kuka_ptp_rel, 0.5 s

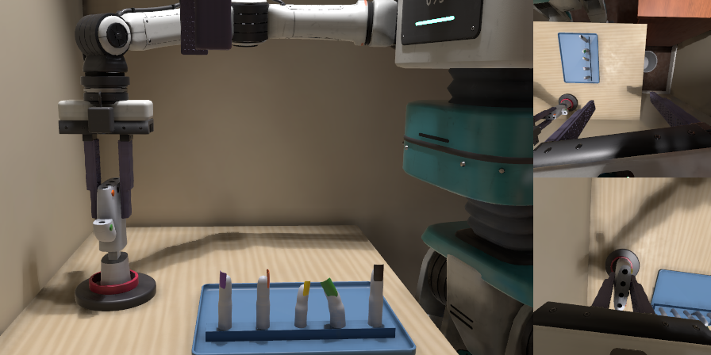R joints 92 18 -102 58 98 -81 -40, 593 -141 140, 0 1 -100, -98 18 0, 33. L joints 111 40 -85 83 -76 110 -133, 490 236 377, 0 0 -100, 0 100 0, 128. Torso joints 391. Base. Camera 538 687 351, -22 -96 -20, -98 22 1

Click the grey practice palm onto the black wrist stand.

R: PTP_REL {A1 -0.83, A2 -0.14, A3 -0.06, A4 -0.23, A5 -0.46, A6 0.66, A7 -0.01}
R: GRIP(0.0)
